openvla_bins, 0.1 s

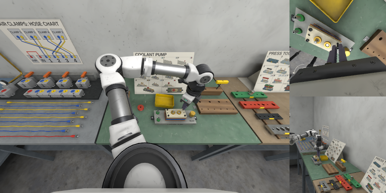R 233 58 560, 0 66 75, 72 -52 46, 8. Base. Head 0 49. Camera 561, 0 -66 -75

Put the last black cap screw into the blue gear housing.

128 131 132 128 128 128 0 128 128 128 128 128
